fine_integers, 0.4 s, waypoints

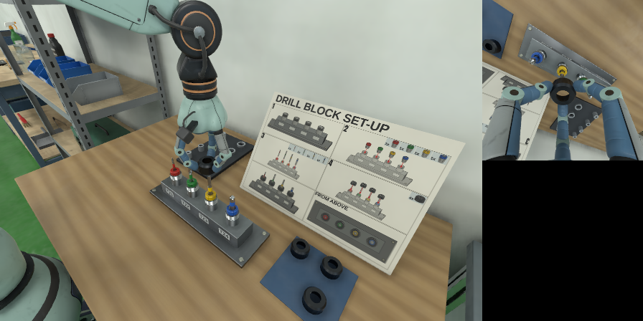R 361 -206 188, 0 -1 -100, -1 100 -1, 36, tips 0 -26 146, 24 13 146, -21 12 146. Base. Camera 107 -513 481, 62 51 -59, 65 -76 1
36072,-20643,18838,88,-31378,81,3579,0,-2607,14613,2361,1343,14612,-2106,1243,14554,0,0,0

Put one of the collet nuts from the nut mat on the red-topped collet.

35930,-10736,20016,7672,-30401,-41,2109,0,-1303,14110,646,282,13817,-575,368,13797,14,-5,-1
